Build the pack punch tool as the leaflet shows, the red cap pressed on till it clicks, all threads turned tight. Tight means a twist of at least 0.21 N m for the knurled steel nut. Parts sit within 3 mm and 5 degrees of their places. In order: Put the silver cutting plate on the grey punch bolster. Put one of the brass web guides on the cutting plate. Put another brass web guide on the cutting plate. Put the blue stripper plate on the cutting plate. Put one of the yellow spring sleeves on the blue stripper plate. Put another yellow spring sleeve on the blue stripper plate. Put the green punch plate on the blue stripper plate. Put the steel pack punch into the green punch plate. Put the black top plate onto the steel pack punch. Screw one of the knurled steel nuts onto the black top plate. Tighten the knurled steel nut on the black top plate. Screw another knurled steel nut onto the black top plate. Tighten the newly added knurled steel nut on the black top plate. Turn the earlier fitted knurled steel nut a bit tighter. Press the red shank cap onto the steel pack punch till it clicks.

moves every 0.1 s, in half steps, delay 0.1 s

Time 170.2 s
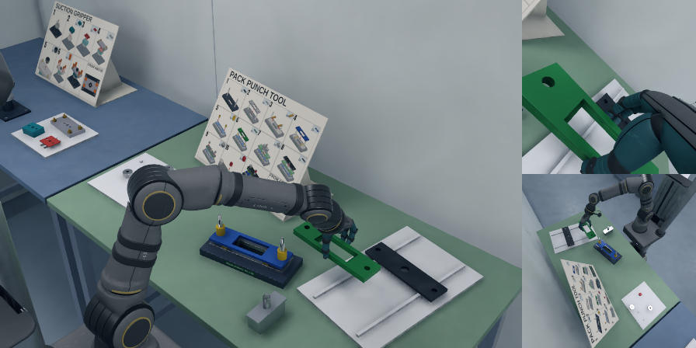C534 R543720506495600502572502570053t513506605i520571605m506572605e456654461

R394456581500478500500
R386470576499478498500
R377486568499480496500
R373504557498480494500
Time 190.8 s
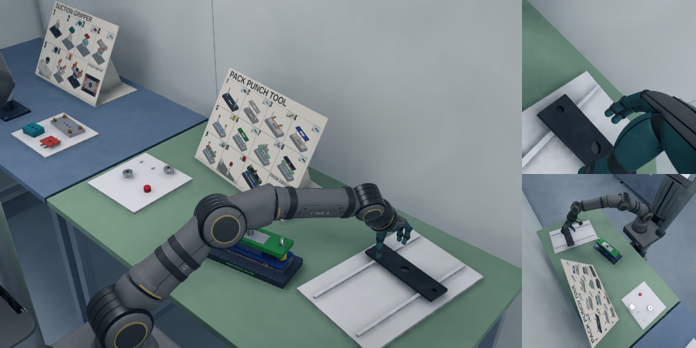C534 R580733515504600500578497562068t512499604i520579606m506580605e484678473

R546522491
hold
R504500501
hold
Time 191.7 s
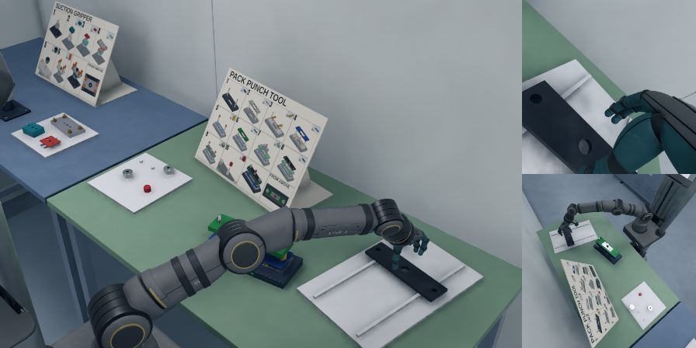C534 R588740514504600503580495560068t512499604i520579606m506580605e493692470

R500536500
R499530498
R499524498
R499518498
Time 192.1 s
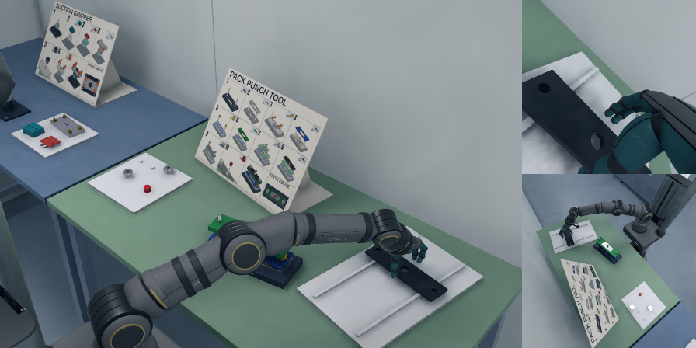C534 R588746514504600503580495560068t512499604i520579606m506580605e493693471

R500510500
hold
hold
hold
Rt500503500i500498500m500498500
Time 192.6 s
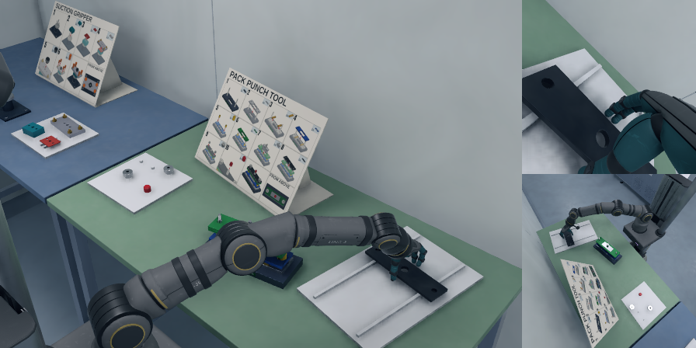C534 R588747514504600503580495560067t512500604i520579606m506579605e493693471

Rt500505500i500496500m500495500
Ri500496500
Rt500505500i500496500m500495500
Rt500505500i500496500m500495500
Rt501500500i500496500m500495500
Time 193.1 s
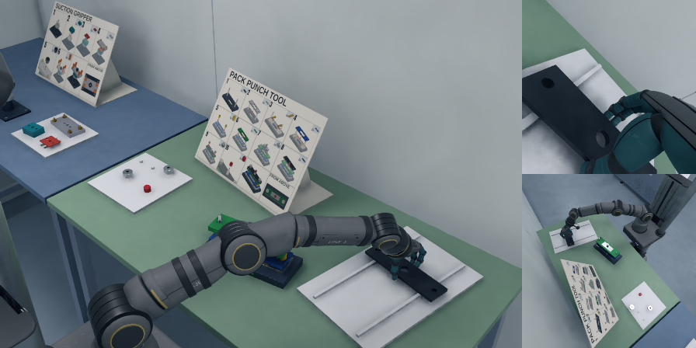C534 R588747514504600503580495560057t512504604i520574606m506574605e493693471

Rt500499500i500496500m499500500
Rt500504500i500499500m500498500
Rt500514500i499497500m500495499
Rt501522498i499493499m500491498
R500496500t501523498i499491500m500490498
R496480501t501522497i499489499m500488498
R490460501502498499500
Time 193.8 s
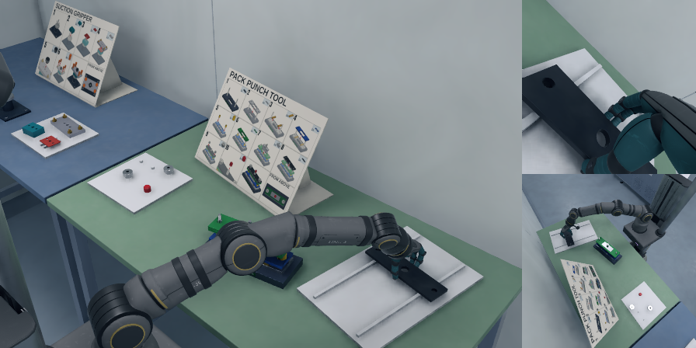C534 R588747514504600503580495560053t512507605i520572605m506572605e493693471

R464438506502494499500
R436426511502492499500
R406426516500488500500
R386430519498486501500
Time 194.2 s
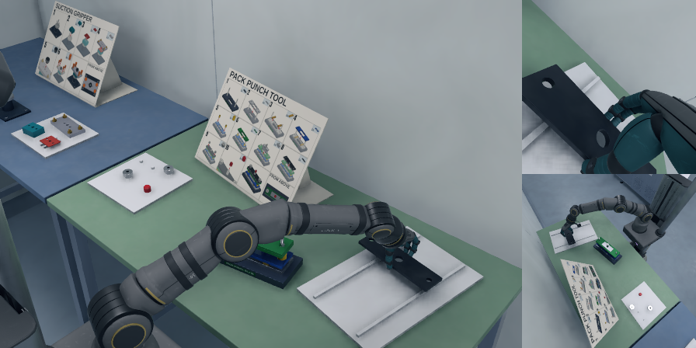C534 R582738515504600504578494562053t512506604i520572605m506572605e489684471

R375438518498484501500
R370444520498484501500
R368450521500484500500
R366454521501484502500
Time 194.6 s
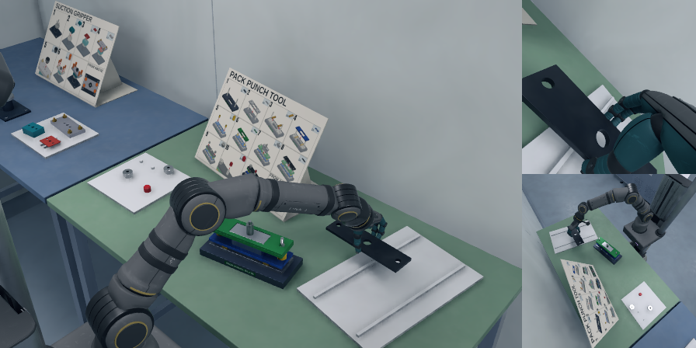C534 R562729518505600504572494569053t512506604i520572605m506572605e474666469

R366456521501484502500
R366458521499484503500
R365462524499484503500
R365464524499484503500
